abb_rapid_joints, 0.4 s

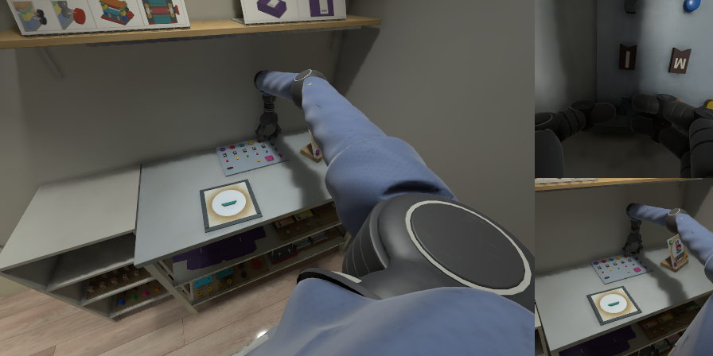R joints 91 42 -120 31 -72 25 12, 915 -770 816, 3 0 -100, 32 95 0, 17, tips 0 -21 159, 15 19 160, -15 19 160. Torso joints 672. Camera 120 -63 1492, 54 -48 -69, -66 -75 0
MoveAbsJ [90.5,41.8,-120.3,30.5,-71.9,25.3,12.2], vmax, fine, tool0;
g_MoveTo 17.1;
Set_thumb [0.0,-20.9,158.9];
Set_index [15.2,18.5,159.8];
Set_middle [-15.2,18.9,160.3];
Set_torso [671.9];

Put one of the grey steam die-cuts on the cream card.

MoveAbsJ [90.1,41.6,-120.1,30.3,-71.5,25.3,12.3], vmax, fine, tool0;
g_MoveTo 14.7;
Set_thumb [0.0,-18.4,158.7];
Set_index [15.2,16.5,159.7];
Set_middle [-15.2,16.4,160.3];
